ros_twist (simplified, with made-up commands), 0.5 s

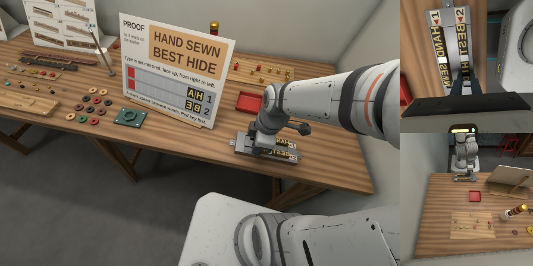R 317 74 38, 1 0 -100, -100 -6 -1, 17. Base. Camera -8 170 541, 54 16 -83, 29 -96 0

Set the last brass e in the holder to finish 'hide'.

twist: {linear: {x: 0.000, y: 0.000, z: 0.010}, angular: {x: 0.00, y: 0.00, z: 0.00}}
gripper: {position: 0.032}
cmd_vel: {linear: {x: 0.000, y: 0.000}, angular: {z: 0.000}}
